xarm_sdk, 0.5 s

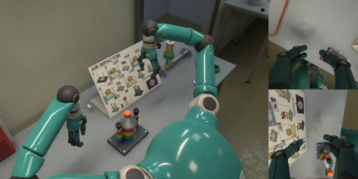R 419 -248 245, 0 0 -100, -100 1 0, 55, tips 0 -36 145, 12 35 147, -12 35 146. L 385 217 194, -1 -1 -100, 52 -85 0, 33, tips 0 25 145, 12 -24 147, -12 -25 147. Base. Camera -139 473 957, 49 -54 -68, -74 -67 0
right.set_servo_cartesian([419.3, -247.6, 245.3, 179.8, 0.0, -90.3])
right.set_gripper_position(368)
right.move_thumb(0.0, -36.4, 145.4)
right.move_index(11.5, 35.4, 146.7)
right.move_middle(-11.5, 35.2, 146.5)
left.set_servo_cartesian([384.9, 216.9, 194.4, 179.8, 1.0, 31.3])
left.set_gripper_position(219)
left.move_thumb(0.0, 25.1, 145.4)
left.move_index(11.5, -24.4, 146.8)
left.move_middle(-11.5, -24.6, 146.7)
base.move(0.0, 0.0, 0.0)

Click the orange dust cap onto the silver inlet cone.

finish()
